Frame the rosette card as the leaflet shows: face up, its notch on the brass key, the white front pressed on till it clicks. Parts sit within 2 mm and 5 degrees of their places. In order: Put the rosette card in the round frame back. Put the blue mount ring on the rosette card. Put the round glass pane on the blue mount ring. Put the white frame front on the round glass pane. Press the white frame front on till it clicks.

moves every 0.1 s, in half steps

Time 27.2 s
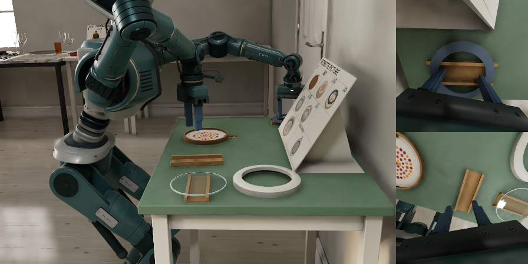C518 R493595555500600499549499413046e464511493 L588617646500600500404500529077e520546673

hold
hold
hold
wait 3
L500490500
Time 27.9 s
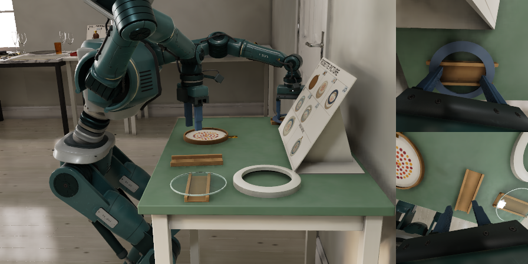C518 R493595555500600499549499413046e464511493 L588617646500600500404500530087e520546673

L499478501
L490468504
L477464508500504500500
L447476516500510500500
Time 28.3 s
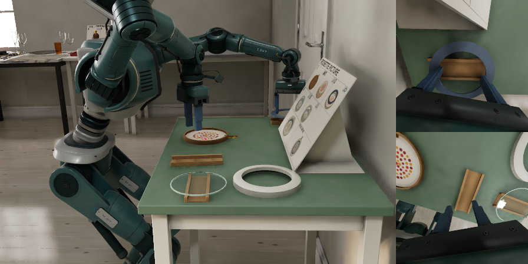C518 R493595555500600499549499413046e464511493 L586611647500600500405500531087e519541677

L421490521500516500500e468468592
L409496510499518501500e464474585
L407498493499518501500e468474562
L409500472501516501500
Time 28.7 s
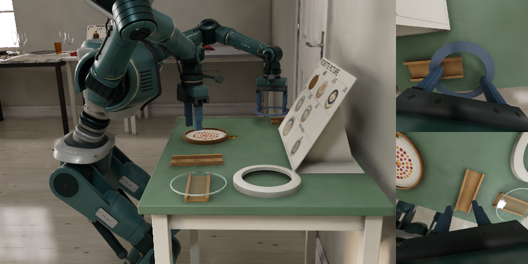C518 R493595555500600499549499413046e464511493 L569609649500600499409501541087e511533694

L413500455501516501500
L412500448501516501500
L412500445500514500500
L412500445499514501500
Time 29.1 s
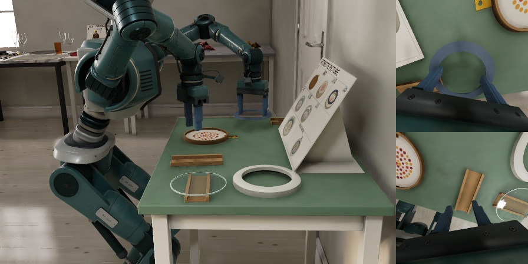C518 R493595555500600499549499413046e464511493 L547609637501600500415501553087e508529696

L412500445499514501500
L415500445501514501500
L415500445501516501500e506478465
L413502447499516501500e506478462
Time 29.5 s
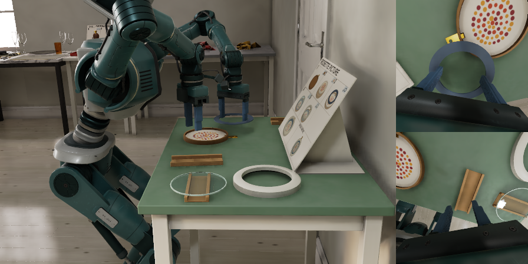C518 R493595555500600499549499413046e464511493 L528609625500600500422500562087e509525691

L413500447499514501500
L413500447499514501500
L419504450499514501500
L438514462500512500500
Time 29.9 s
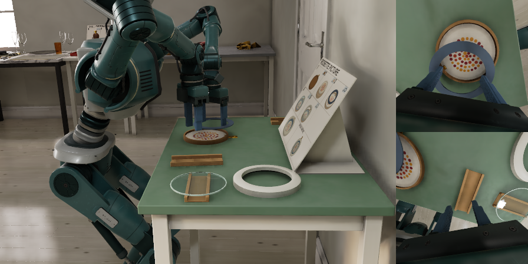C518 R493595555500600499549499413046e464511493 L511609615500600500428500570087e511521680

L461524476
L481526488500502503500
L494522497
L500512500
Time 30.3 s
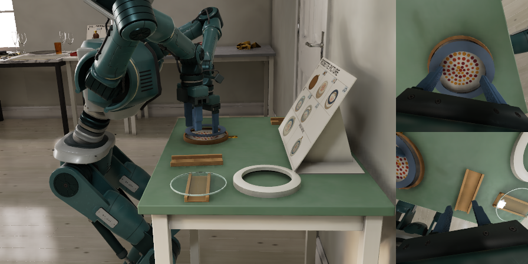C518 R493595555500600499549499413046e464511493 L503615610500600500431500573087e513523674

hold
hold
L501500499499500499500
L503502494
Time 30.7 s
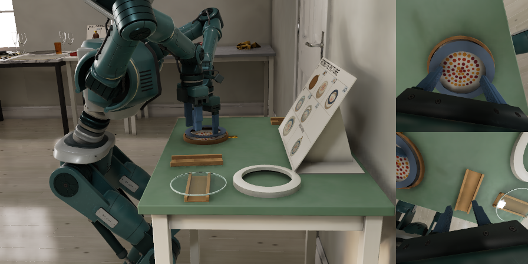C518 R493595555500600499549499413046e464511493 L504615610500600500431500573087e513523674

hold
L502502496
hold
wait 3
L499502501
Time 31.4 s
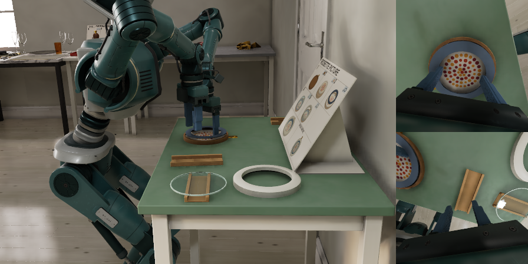C518 R493595555500600499549499413046e464511493 L504616609500600499431500573087e514523673

L499506501
L500510500
L500510500
L499506499
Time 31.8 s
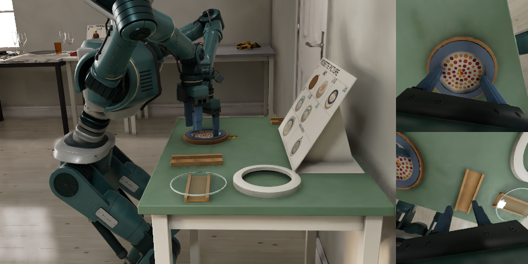C518 R493595555500600499549499413046e464511493 L504617609500600500431500573087e514524673

hold
hold
L500500500501500501490
hold
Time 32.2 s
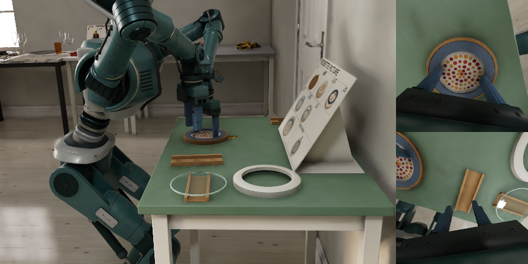C518 R493595555500600499549499413046e464511493 L504618609500600500431500573082e514524672

hold
hold
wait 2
R500498500 L501492501499500499469
R500496500501500501500 L501482499
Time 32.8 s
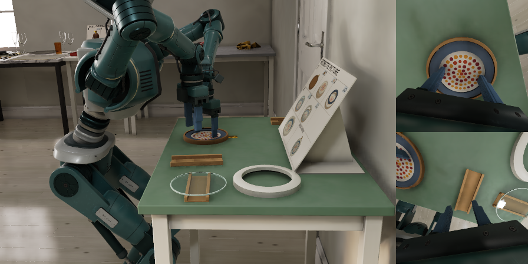C518 R493595555500600499549499413046e464511493 L504617609500600500431500573073e514524673

R501496499 L502468496
R505498493501496499500 L506462489500498500500
R512504481501488499500 L518472470500494500500
R521514464500480500500 L531484448500490500500
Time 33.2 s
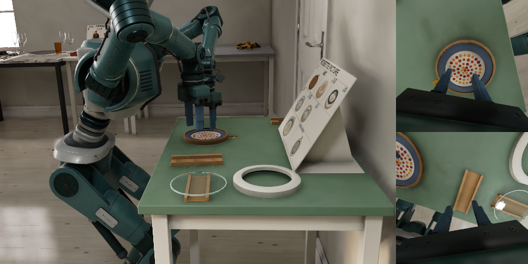C518 R493594554500600500551500414046e462513491 L505611607500600499430501572046e513521672

R528522453499476501500 L538494429500486500500e506504438
R531526448500472500500 L544498421500484500500
R532528446500470500500 L546500420500484500500
R533526448500472500500 L546500420500482500500
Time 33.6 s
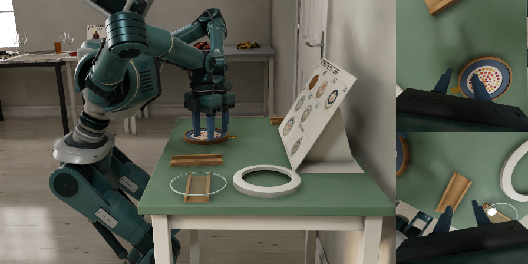C518 R501600542500600500569500428046e460521485 L515609589500600500422500562046e515524658

R532526449500472500500 L545500418500482500500
R531526448499472499500 L545500418499484499500
R532526449499472499500 L544500421499484499500
R530526450500472500500 L544500424499484499500
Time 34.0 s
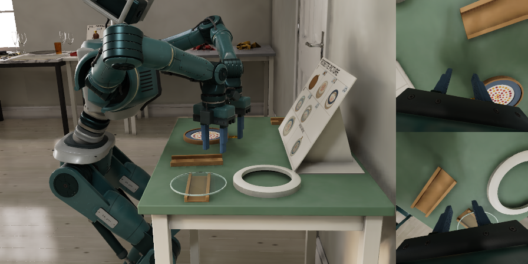C518 R508605531500600500583500444046e458527481 L525609571500600500414500551046e514530641

R524520461500478500500 L534500439499488499500
R517512474499486499500 L523500460499492499500
R508506488499492499500 L511500482
R502502496500498500500
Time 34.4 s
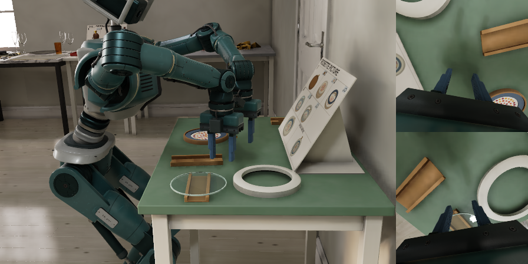C518 R512609525500600500589500455046e457529480 L531609562500600500411500546046e512535632

hold
hold
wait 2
R500498503
hold
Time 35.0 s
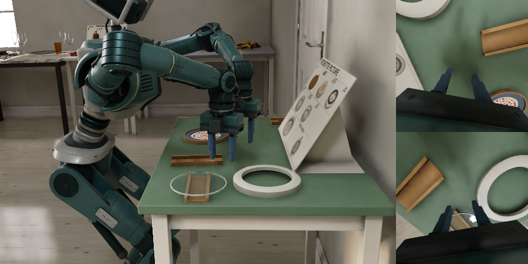C518 R512609525500600500589500455046e457529480 L531609562500600499411501546046e512535632

hold
L501500499
hold
hold
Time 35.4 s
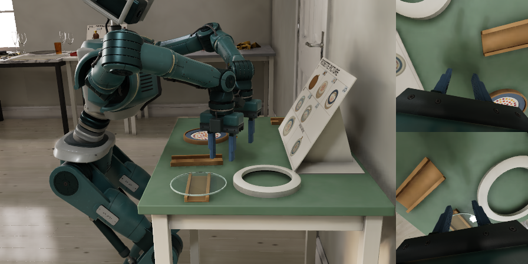C518 R512608525500600500589500455046e457529480 L531609562500600499411501546046e512535632

B499499500
B497495500
B494489500
B492482500
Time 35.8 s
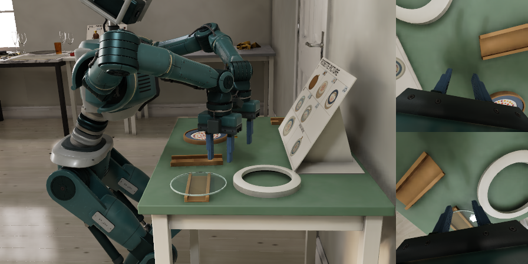C518 R510608522500600500589500455046e456529478 L529609559500600499411501546046e511535630

B489477500
B487473500
B485470500
B484467499
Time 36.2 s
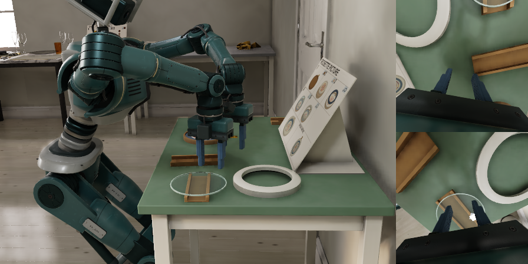C518 R503608510500600500589500455046e449529467 L522609547500600499411500546046e504535619

B484466499
B484466500
B484467500
B484468500
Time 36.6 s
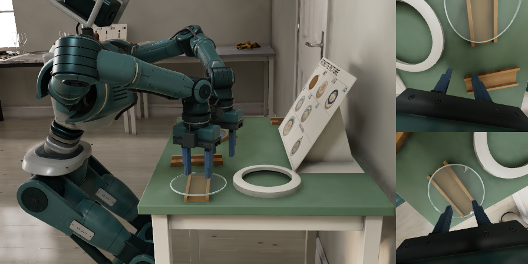C518 R494608495500600500589500455046e440529452 L513609532500600499411501546046e495535604

B486471500
B488475500
R501500501 B490479500
B493484500
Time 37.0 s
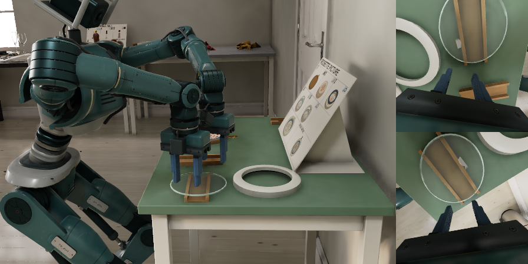C518 R487608485500600500589500455046e433529441 L507609522500600499411501546046e488535593

B495490500
hold
hold
hold
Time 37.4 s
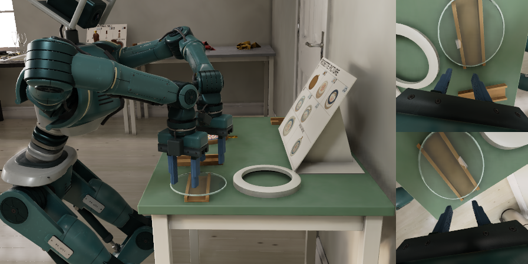C518 R487608484500600500589500455046e432529439 L506609521500600499411501546046e487535591

L500500500
hold
hold
R497510500 L500510500
R494522503 L499522499
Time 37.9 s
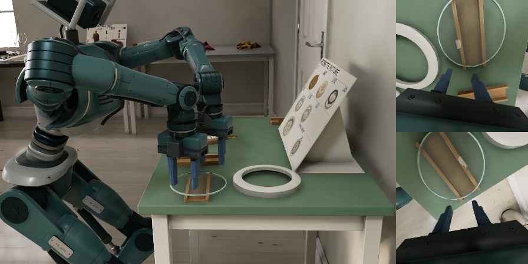C518 R486610484500600500589500454046e432529439 L506611521500600499411501546046e487535591

R494530503 L497530497501500501500
R496532501 L497534500
R497526500 L500526500500498500500
R500516500 L500516500
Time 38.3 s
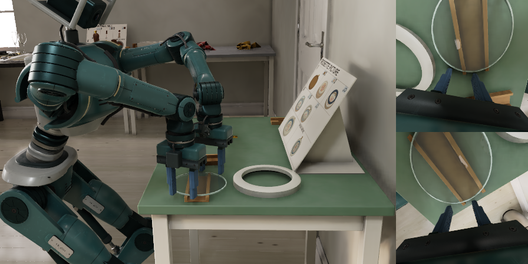C518 R485616484500600500589500455046e434531439 L505616520500600500411500545046e487539589

R503506506 L497508494
R507502510 L492502488
R508498512 L489500485
R509496516 L487500482
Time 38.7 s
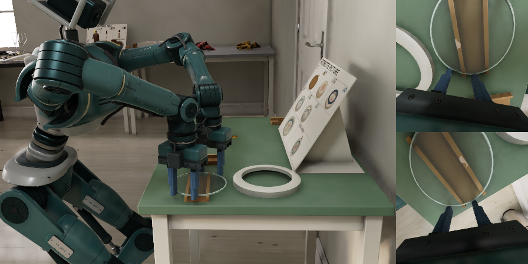C518 R486617485499600499589500454046e436530440 L505617519500600501411500545046e487540588

R509494516 L485496481
R509490516 L485492481
R509480516 L484484479
R509474516 L484476479
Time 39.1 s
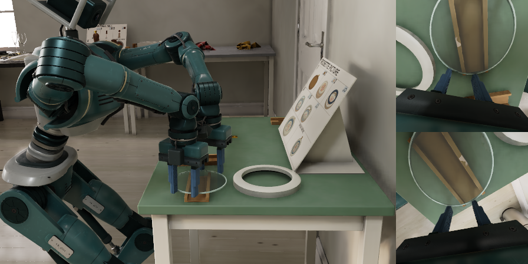C518 R486614485498600497589500455046e437529441 L505615519501600503411500545046e486539587

R508480514 L484482479
hold
R509494516
hold
R509492516 L485496481
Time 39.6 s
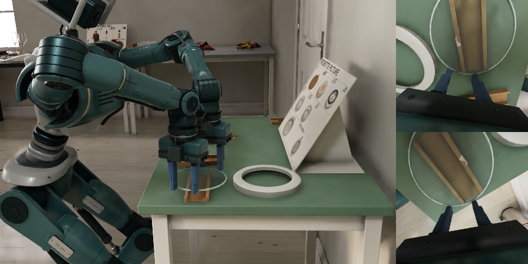C518 R486613485498600497589500455046e436528441 L505614519501600503411500545046e486538587

R509486516 L485488481
R508478517507498496500 L484480485
R504474529507494496500 L475476499493496504500
R501474543507490496500 L468476513493492504500
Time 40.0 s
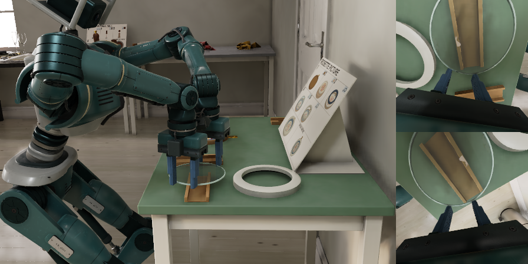C518 R485610487498600497590501457046e436527441 L503610522501600503409500542046e486535589

R501482545506490495500 L468484518491490502500
R501492540507490496500 L471492513491492502500
R503496530 L479496500493494504500
L485498489
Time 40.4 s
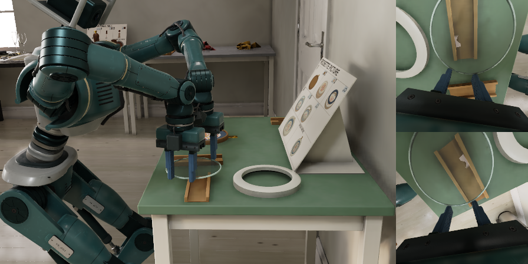C518 R484608492498600497593501462046e438525443 L500609527501600502407500537046e487530596

hold
hold
B500501503
B501502510
B501503521
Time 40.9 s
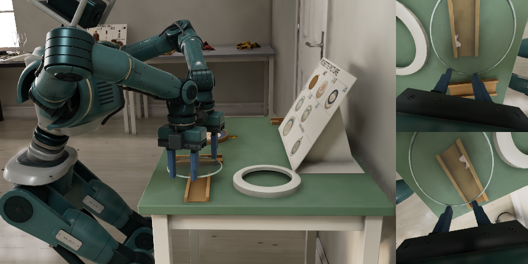C518 R486608494498600498593501464046e440525444 L501609530501600503406500535046e487530597

B501505532
B501507542
L489496483 B502509552
B502510560
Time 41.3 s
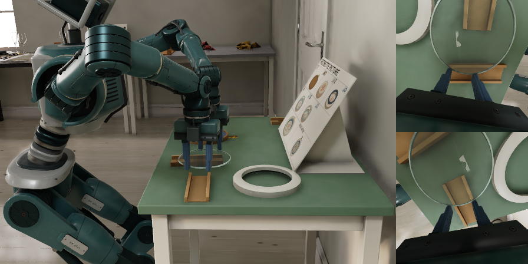C518 R495608507499600497597501475046e455525453 L505609545501600503403500524046e483530611

R505496514506500497500 B502511567
B502511570
B502511573
B502512576
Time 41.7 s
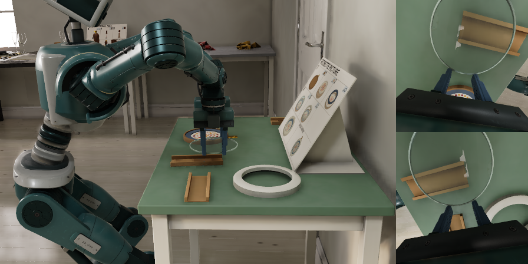C518 R508608538499600497600501500046e480525473 L509609577500600503400500499046e473530633

B502513576
B502512575
B502511571
B502511567
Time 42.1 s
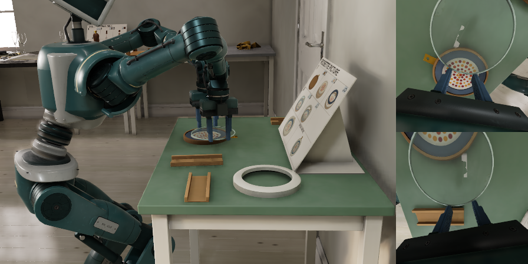C518 R512608568500600497597501523046e501525499 L505609607499600502403500477046e456530653

B502510561
B501509554
B501507545
B501505534
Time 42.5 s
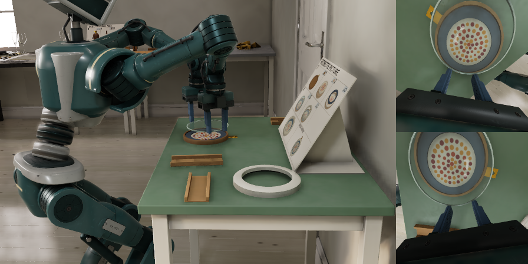C518 R511608590501600497593501538046e511525521 L498609626499600502408500462046e442530665

B501504525
B501502514
hold
hold
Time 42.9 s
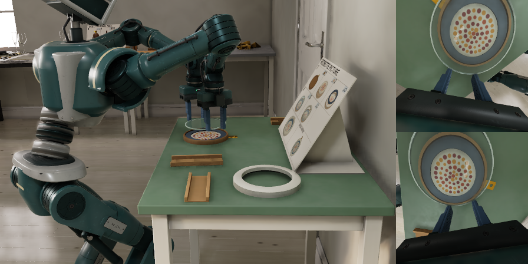C518 R511608594501600497591501541046e514525527 L496609630499600502409500458046e437530668

hold
hold
R493504510 L504506475
R493514504 L504516469
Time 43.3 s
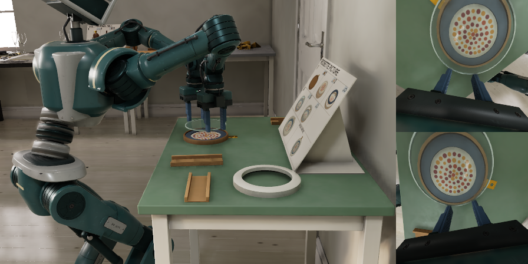C518 R511610593501600497591501541046e514525527 L496610629499600502409500458046e438531668

R494522497 L504524469
R496526496 L503526473
R496520498 L499520482
R497510503 L499512490
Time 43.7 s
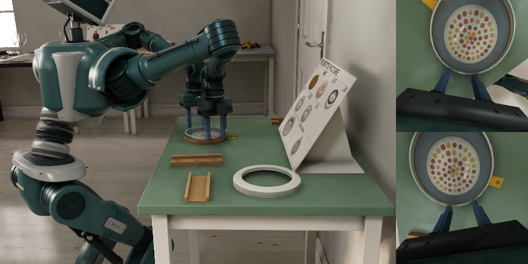C518 R511615591500600498591501541046e514528525 L496615627499600501409500459047e439533667

R498504504
hold
R498498504503500500500
R498498504
hold
L503498494
R500498506 L503500494
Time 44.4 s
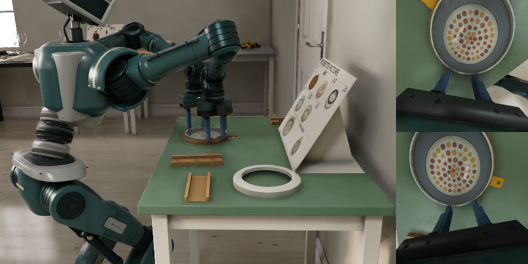C518 R511615591500600499591500541046e514528525 L496616627500600501409500459047e439534667

R500500506
hold
R500500503 L502500496
L500500497
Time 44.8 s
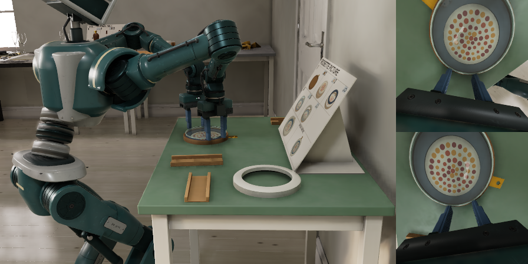C518 R511615591500600499591500541046e514528525 L496616627500600500409500459047e439534667

R500498500 L500500500
R500498497 L499500501
R503500494 L497498506
R503500492 L497498508
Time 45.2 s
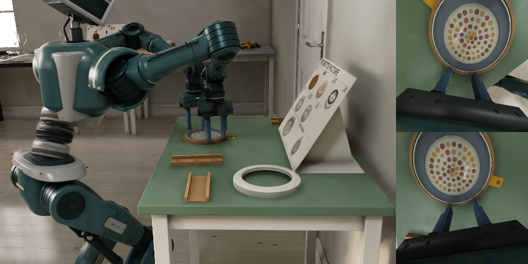C518 R511615591500600500591500541046e514529524 L496616628500600500409500458046e439534668

L498500504
hold
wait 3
R501500499
hold
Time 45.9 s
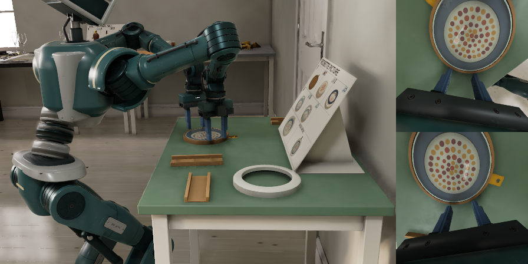C518 R511615590500600500591500541046e514529523 L495616628500600499409500458046e438534669

R501502499
hold
hold
hold
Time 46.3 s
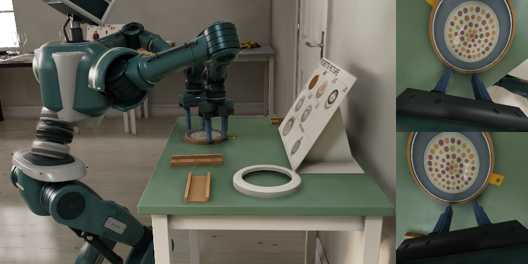C518 R511615590500600500591500541046e514529522 L495616628500600499409500458046e438534669

R500490500500500500496 L500492500
R501478499500498500500 L500482500501502501500
R505470490500494500500 L499474501
R512468475500490500500 L500472503
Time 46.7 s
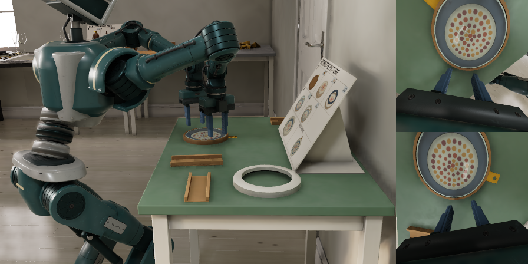C518 R512610588500600500590500544042e513528520 L495612629500600500409500459046e438532669

R526478449500482500500e477536431 L500480503
R537492425499474501500e471564412 L499492501
R543498414499470501500
R543500411500468500500 L499500501
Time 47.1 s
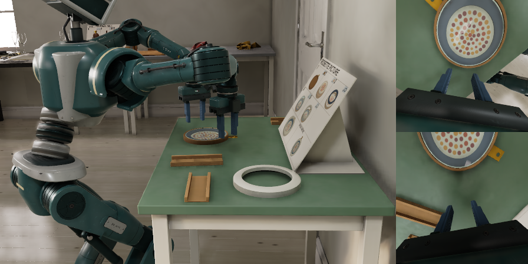C518 R521608572500600500579500561042e506541502 L495610629500600500409500459046e437530669

R543500411500466500500 L497502503
R543502411499466501500
R543502411497466500500e453600467 L500500503
R545502410497466500500e457574477
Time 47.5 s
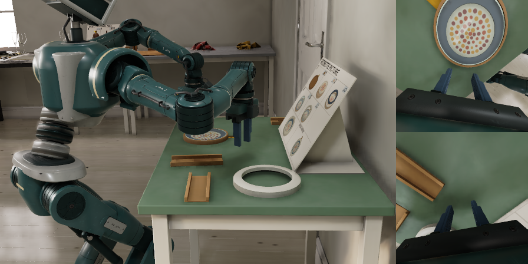C518 R530608555500600501563499577042e495567490 L495610629500600500409500459046e437531670

R545500410497466500500
R545500410497466500500e468530486
R543500411497468500500e474504483
R543500414499468499500e478496485
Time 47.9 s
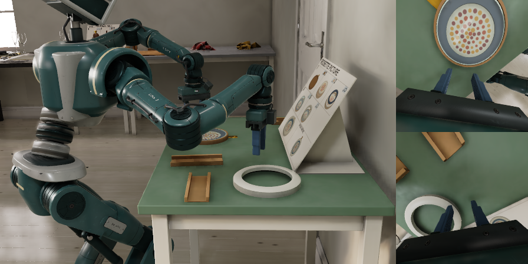C518 R540608533500600501539500592042e487575486 L495610629500600500409500459046e437530670

R535500432499476499500e485498489
R526498454499484499500
R514498477
hold
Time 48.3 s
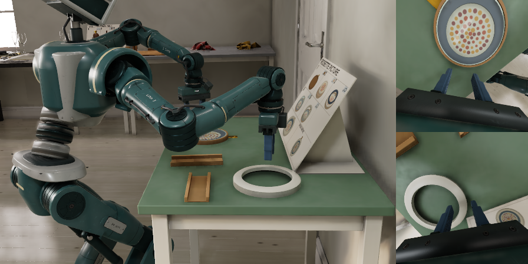C518 R545608525500600500529500596042e485575485 L495610629500600500409500459046e437530670

R501500499
R500500500499498501500
R500500500
R500500500500500500500
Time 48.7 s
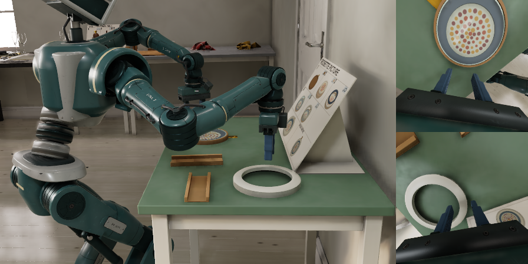C518 R545608525499600500528500596042e486574485 L495610629500600500409500459046e437530670

R501502501
R503512500
R506524500500502497500
R504532499
